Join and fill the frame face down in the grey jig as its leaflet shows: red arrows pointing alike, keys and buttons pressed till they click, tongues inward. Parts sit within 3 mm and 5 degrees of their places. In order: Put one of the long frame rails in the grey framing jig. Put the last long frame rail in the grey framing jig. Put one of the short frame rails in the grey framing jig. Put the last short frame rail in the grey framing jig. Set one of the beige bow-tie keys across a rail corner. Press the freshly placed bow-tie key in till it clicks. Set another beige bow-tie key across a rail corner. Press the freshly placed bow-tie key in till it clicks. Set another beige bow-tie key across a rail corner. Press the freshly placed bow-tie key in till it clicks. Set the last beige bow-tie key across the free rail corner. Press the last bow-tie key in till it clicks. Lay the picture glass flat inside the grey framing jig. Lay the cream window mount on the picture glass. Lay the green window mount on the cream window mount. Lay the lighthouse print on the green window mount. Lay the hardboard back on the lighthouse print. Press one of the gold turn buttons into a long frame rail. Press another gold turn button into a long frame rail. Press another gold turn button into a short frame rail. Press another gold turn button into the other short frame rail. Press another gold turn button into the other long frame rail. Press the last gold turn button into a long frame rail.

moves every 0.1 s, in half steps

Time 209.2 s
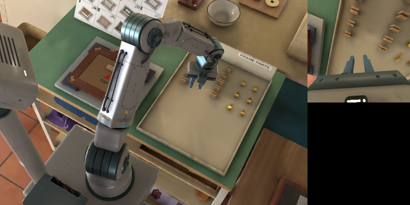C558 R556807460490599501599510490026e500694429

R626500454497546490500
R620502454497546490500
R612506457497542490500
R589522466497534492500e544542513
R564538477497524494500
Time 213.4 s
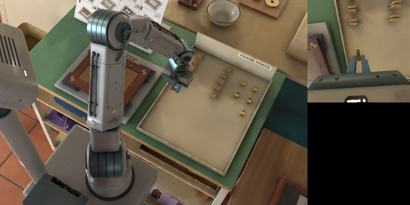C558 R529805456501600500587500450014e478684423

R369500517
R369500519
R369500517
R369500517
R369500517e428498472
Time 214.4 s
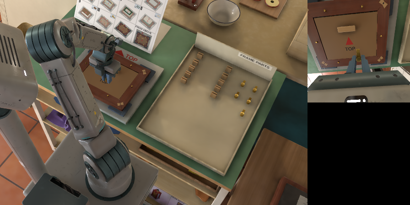C558 R463805466501600500587499450014e441682409

R381500516
R403508511e450520488
R426520508e458524499
R458532507
R482538502
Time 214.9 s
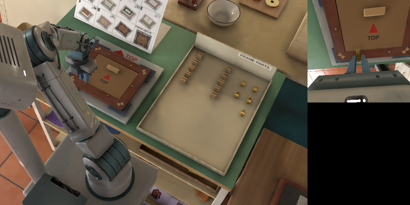C558 R443809468501600500587499450014e429687407

R496528500
R500512500
hold
R502500500
R500500500
hold
R500502500
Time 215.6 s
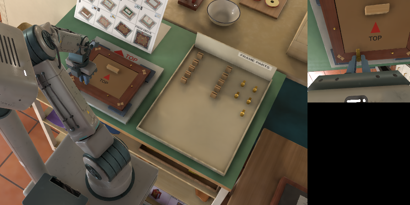C558 R443812468501600500587499450014e429689410

R500506500498500500500
R500512498
R498514498
R500512498
R500510500
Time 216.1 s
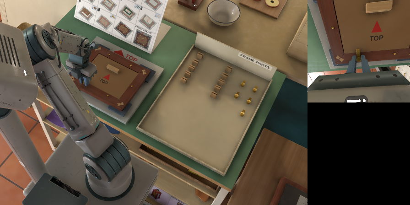C558 R443815468501600499587499450014e428691411

R500510500
hold
R500502500
hold
hold
R500508500
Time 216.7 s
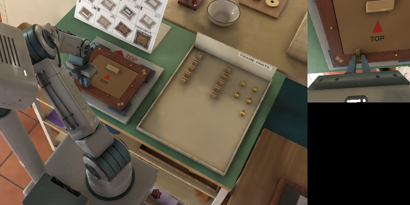C558 R443816468501600499587499450014e428691412

R500514500
R500512500
hold
R500506500498500500500
R500502500
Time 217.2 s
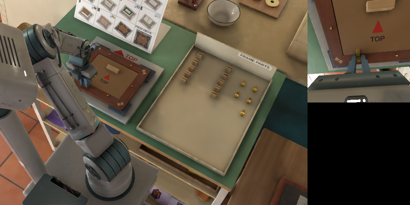C558 R443817468500600499587499450014e428692413

R500498500
R500494500
R500492500
hold
hold
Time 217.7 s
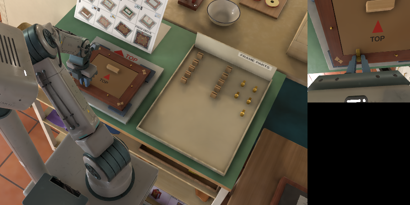C558 R443816468500600498587499450014e428691413

hold
R500500498
R500504498500500500511
hold
hold
R500494500
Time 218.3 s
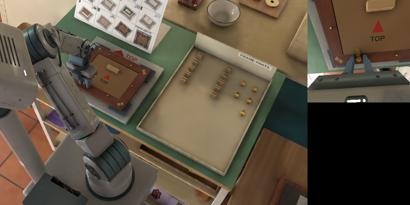C558 R443817468500600498587499450025e428692413

R502484500
R512468499
R528460495
R555468492e527476489
R583484487e537480504
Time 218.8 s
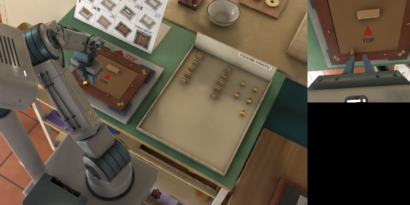C558 R450810467500600499587499450025e432687410

R609494484500502500500e550482516
R625498480e561482521
R630500479
R630500479
R630498479
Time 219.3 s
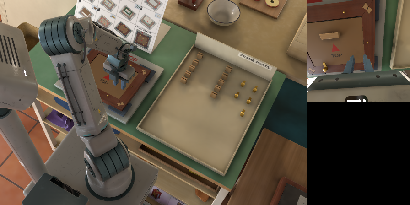C558 R482809461500600499586500449025e448683415

R632500477
R632500479e567502527
R631500481e567506527
R630500479e569508526
R630500477e573510526
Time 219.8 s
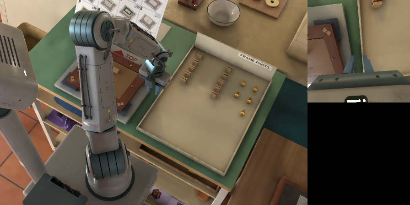C558 R515809455499600499586500449025e467684422

R630500479e575514524
R630500479e577518521
R630500479e579522521
R630500479e579526519
R630500479e580528517
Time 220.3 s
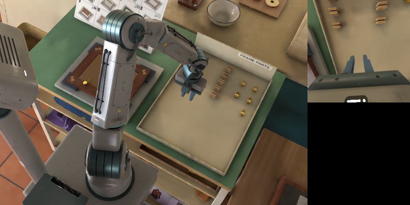C558 R548809450499600499586500449025e487689427

R630500477502502498500e582532513
R630500477e584536511
R630500477e585542506
R630500479e587546502
R628500479e586548498
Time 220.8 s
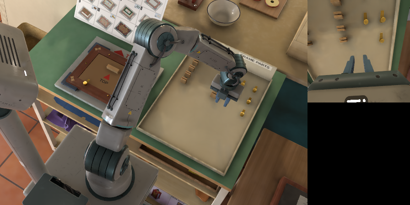C558 R582809444500600499586500449025e509699430

R617502481e582548495
R601506483e572546494
R573520488e556544496
R545532493e540538499
R520536498e525528503
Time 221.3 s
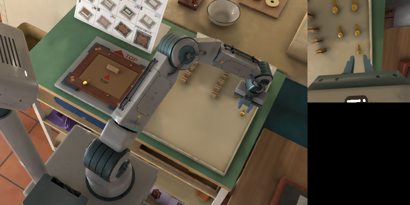C558 R601814440500600499586500449025e525710428

R506528499e513516505
R500516500e504508504
hold
hold
hold
R500504500
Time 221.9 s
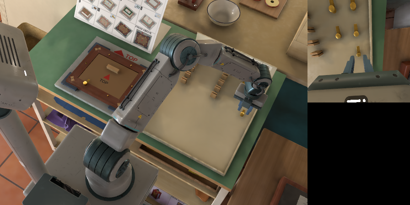C558 R602817440500600499586499449025e527713429

R500514500500498500500
R500528500
R500538500500498500500
R502534500502498500500
R500522500
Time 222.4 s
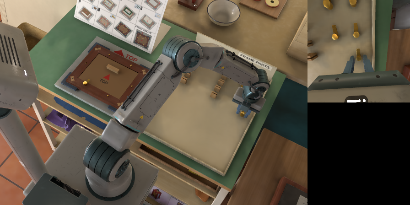C558 R602824440500600500587500450025e529716430

R500510500
hold
hold
R500500500500500500475
hold
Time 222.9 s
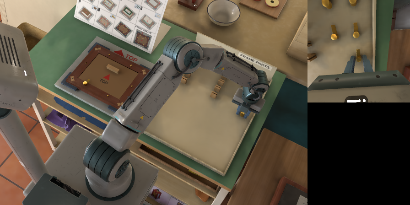C558 R602825440500600500587500450014e530716430

hold
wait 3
R500494500
R500484500
R496464500
R488444499
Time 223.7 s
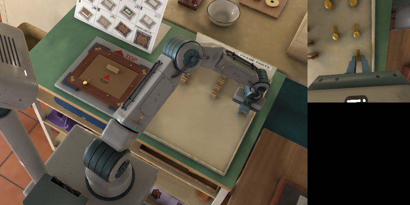C558 R602821440500600500587500450014e529714429

R466428502
R440424505e436438499
R411438510498500500500
R389458513
R375480512
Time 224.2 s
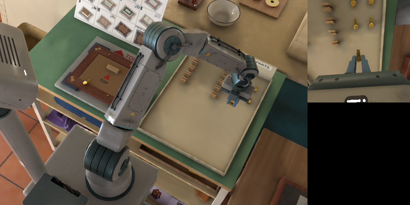C558 R584806442501600500587499450014e512699428

R370492511
R368498511
R369500513e414460486
R369500513e414464484
R367500513e417468479
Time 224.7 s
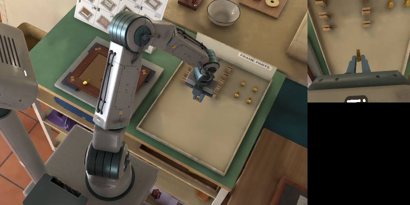C558 R551805446501600500587499450014e490686424

R368500511e420468473
R368500511e422472471
R369500513e426476468
R369500513e428480466
R368500511e430484466
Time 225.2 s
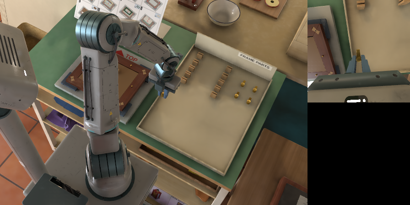C558 R517805449501600500587499450014e470680416

R368500511e432486465
R369498513e434490465
R369500513e434494467
R371500513e438498467
R379500512e442500470
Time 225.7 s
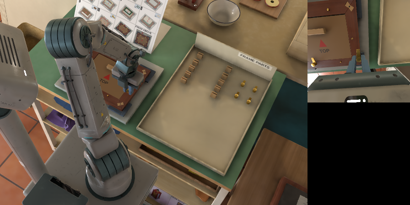C558 R484805453501600499587499450014e452677408

R398506510e452506481
R424516507e463510496
R454532503e478516515
R478540502e487520526
R494530501e497514523
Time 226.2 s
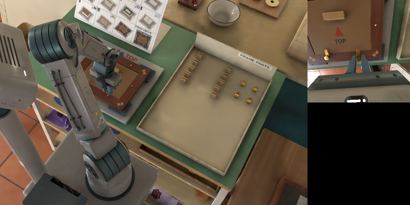C558 R467810455501600499587499450014e443681408

R500514500e499506512
hold
hold
R500500500
hold
R500502500
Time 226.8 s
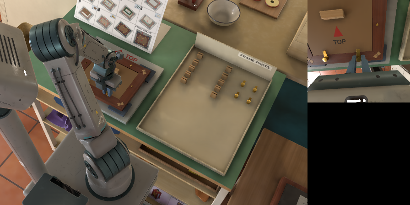C558 R467812455500600500587499450014e443681410

R500506498
R498512498498498500500
R498512498
R500512500
R502510500
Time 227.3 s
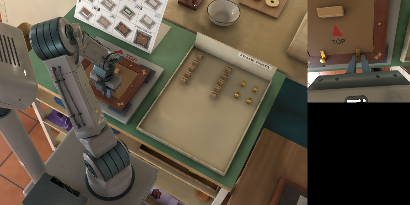C558 R466815454500600499587499451014e443683412

R502510500
R500508500
hold
hold
hold
R500506500
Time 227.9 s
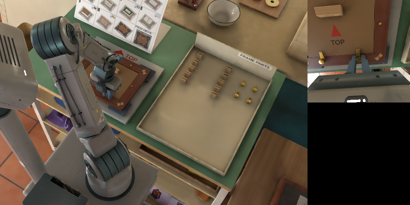C558 R466816454500600499587499451014e443684413

R500512500
R500512500
hold
R500506500500500500500
R500502500
R500498500
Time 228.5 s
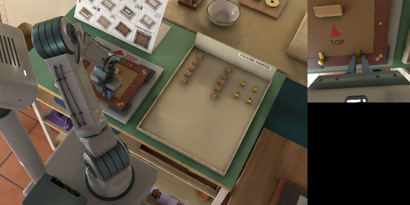C558 R467817454500600499587499451014e443684414

R500494500
R500492500
hold
hold
hold
R500502500
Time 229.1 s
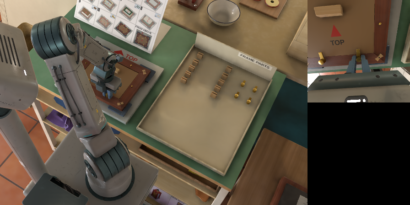C558 R467816454501600499587499451014e443684413

R500504500500500500511
hold
hold
R500492498
R502484500
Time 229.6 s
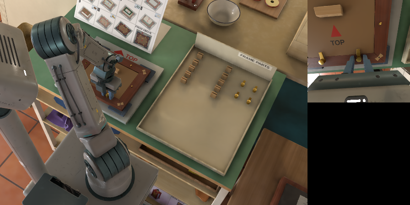C558 R466816454501600499587499451025e443684413

R512470501
R528462501
R557468504
R583484507e540494514
R610494510e550504531
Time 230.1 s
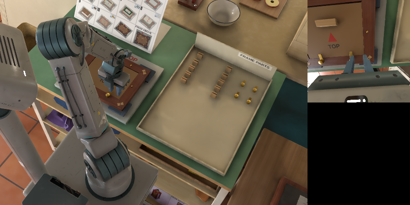C558 R477809455500600499587499451025e449680411

R624498508e559508540
R632500507e565510543
R634500509502502500500e569516542
R632500509
R632500509
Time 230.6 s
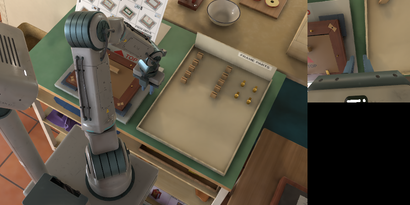C558 R510809457500600499587500450025e465683421

R632500509
R632500509
R632500507e573536536
R632500507
R632500509
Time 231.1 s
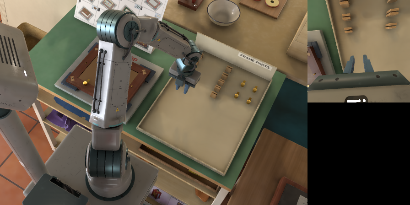C558 R543809459500600499587500450025e485691430

R632500509500502500500
R632500509
R632500509e583554519
R630500509e584558515
R628502508e585560508
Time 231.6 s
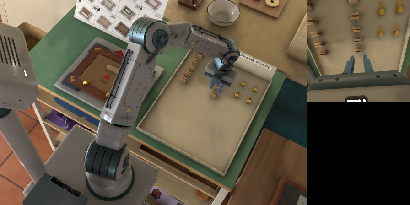C558 R577809461499600499586500449025e507704435

R614504507e581558501
R595508505e568554496
R563522505e550546498
R536536502e532538502
R514536502e517526504
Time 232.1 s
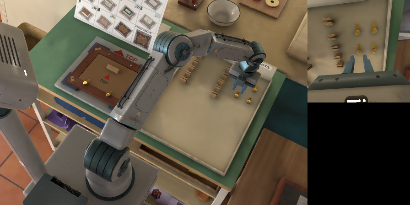C558 R598813461499600499586500449025e523718435

R504524502e506514503
R500510500e500504502
R500502500502502500500
hold
hold
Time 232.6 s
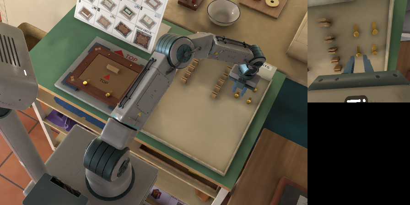C558 R599817462500600500586500449025e524720436

R500506500500498500500
R500514500
R500528500500498498500
R500538500502498498500
R498536500
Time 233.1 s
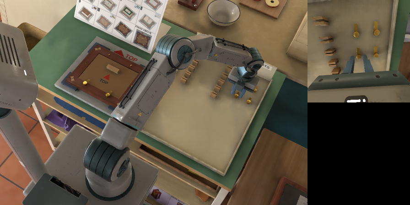C558 R598822462500600500587500450025e525722436

R500522500
R500508500
hold
hold
R500500500500500500475
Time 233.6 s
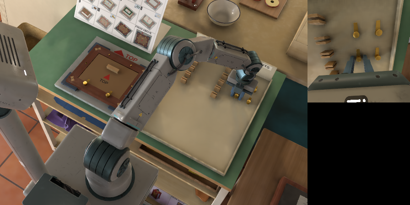C558 R599825462500600500587500450025e525723437

hold
hold
hold
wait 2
R500494500
R498486500
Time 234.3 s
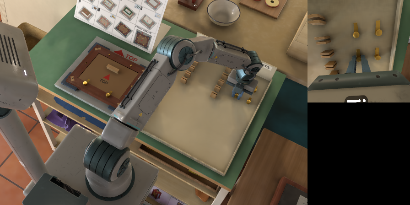C558 R599824462501600500587500450014e525723437

R496464500
R488442503500504500500
R468426506500510500500
R443424511500516500500e438444503
R411438518498524500500
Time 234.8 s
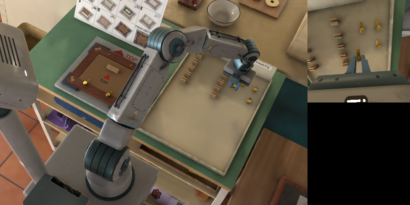C558 R590808463501600501582500443014e517713436

R388458523498532502500
R376480524498536502500
R372492525500536502500e398462510
R370500527500536500500
R370500527500536500500
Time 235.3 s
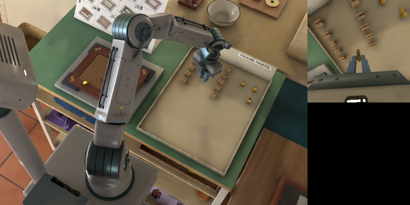C558 R558805471501600501561500420014e492701438

R370500525498536500500
R372500525498536502500e403486495
R370500525500538502500e400490491
R370500525500538500500
R370500525500536500500
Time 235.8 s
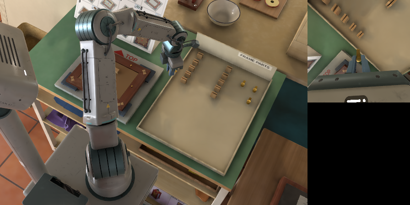C558 R525804477501600500531500405014e467697436

R370500525500536500500
R372500525500538502500e409504480
R372500525500538502500
R370502525498536500500
R370502525500536500500
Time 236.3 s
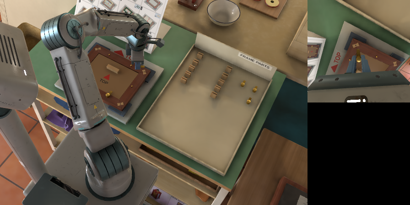C558 R492805484501600499499499400014e444698431

R370500525500536500500e418520471
R372500525500538502500e420526471
R370500527500538502500
R372500525500538500500
R376500524500534500500
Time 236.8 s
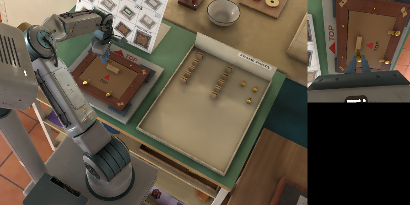C558 R459805491501600499467500406014e424704423

R386502521500532502500e445532478
R409512518500526502500
R435522513500520500500
R465534508
R486536504502504502500
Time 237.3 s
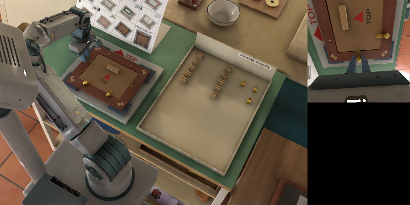C558 R442810495501600499451500413014e414712420

R498526500502502502500
hold
R500502500
R500500500
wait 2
R500504500498500498500
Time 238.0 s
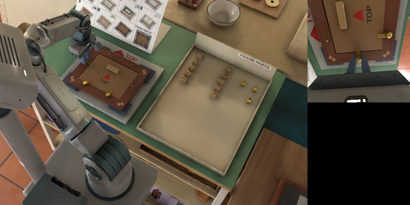C558 R441812495500600500450500413014e414713421

R500510498498498498500
R500512498
R500510500
R500510500
R500512500
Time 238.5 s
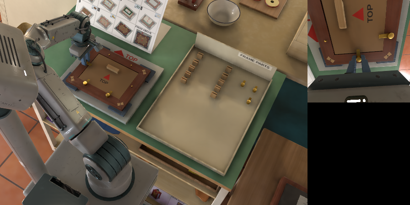C558 R441815495501600499451500413014e413715422

hold
hold
hold
R500508500
R500514500
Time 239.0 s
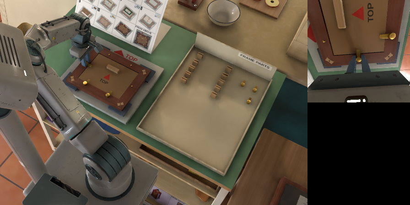C558 R441816495501600499451500413014e413716423

R500514500
hold
R500508498
R500504498
R500498498
R500494498
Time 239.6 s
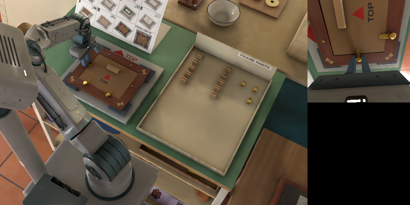C558 R441816495501600499451500413014e413716423

hold
R500494500
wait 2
R500498500
R500502500500500500511
hold
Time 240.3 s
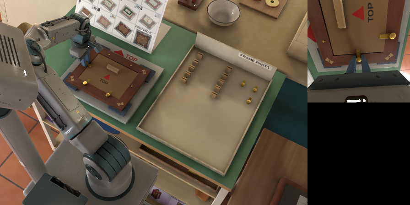C558 R441816495501600499451500413014e413716423

hold
hold
hold
R502492500
R504484498e497496494
R514470496
